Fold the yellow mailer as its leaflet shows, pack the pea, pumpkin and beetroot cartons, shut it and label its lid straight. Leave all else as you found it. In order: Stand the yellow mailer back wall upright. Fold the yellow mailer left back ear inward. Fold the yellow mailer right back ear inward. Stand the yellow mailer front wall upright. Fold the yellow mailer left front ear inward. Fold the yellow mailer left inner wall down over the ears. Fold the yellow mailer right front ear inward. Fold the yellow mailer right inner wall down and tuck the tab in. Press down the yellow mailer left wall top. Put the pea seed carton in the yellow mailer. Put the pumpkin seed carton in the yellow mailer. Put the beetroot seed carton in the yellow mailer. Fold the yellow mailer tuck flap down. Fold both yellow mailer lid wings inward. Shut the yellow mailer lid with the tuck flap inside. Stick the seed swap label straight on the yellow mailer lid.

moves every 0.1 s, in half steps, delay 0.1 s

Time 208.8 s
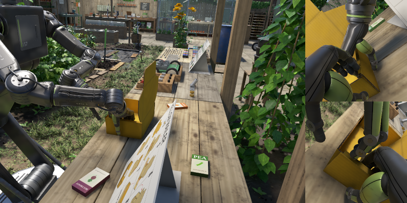C521 R473621470501600508516492598024t515528624i520566626m504566625r487566621l472569609e401563431 L457608476539592489411540523045t515484624i520424625m504424625r487423622l473421609e421566563

Li502501501
hold
R501500499 Li502501502
hold
hold
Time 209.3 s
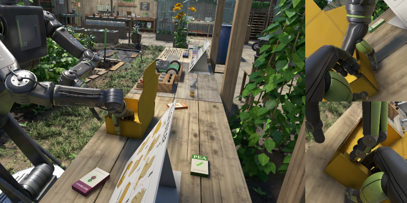C521 R473621470501600508516492598024t515528624i520566626m504566625r487566621l472569609e401563431 L456608476540591489412541523045t515484624i521423625m504424625r487423622l473421609e420568564

L505530506
L505530506505498509500
Rt500505500i501493500m500495500r500495500l500495500
Li500502501
Ri500493500m500494500r500495500l500494500
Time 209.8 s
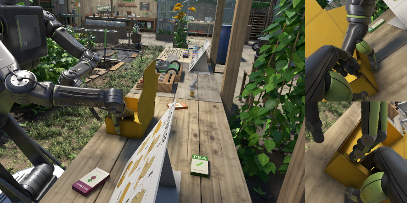C521 R473621470501600508516492598018t515530624i521563626m504563626r487564622l472566609e401563431 L456608476540591489412542523046t515484624i521423626m504424625r487423622l473421609e420568563

Rt500504500i500493499m500494499r500495500l500494500
Rt500504500i500493500m500494500r500495500l500494500
Rt500502500i500494500m500495500r500495500l500494500 Li501502500
Rt500499500i500499499m500495500r500495500l500494500
Rt500503499i499496498m500499499r500493500l500493500
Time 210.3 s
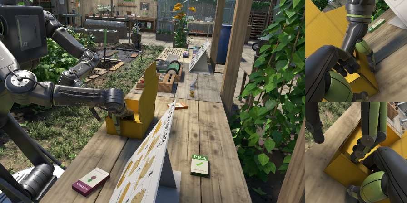C521 R473620470501600508516491598008t515533625i522555627m504555626r487556622l472557609e401563431 L456608476540591489412542523046t515484624i521421626m504424625r487423622l473421609e420568563

Rt501515495i499490496m501497498r500492500l500494500 Li501505500
Rt502525491i499484495m501495497r501494499
Rt503530488i499483493m501494497r501495498l501497499 Li501506500
Rt503529488r501494497
Li501507500
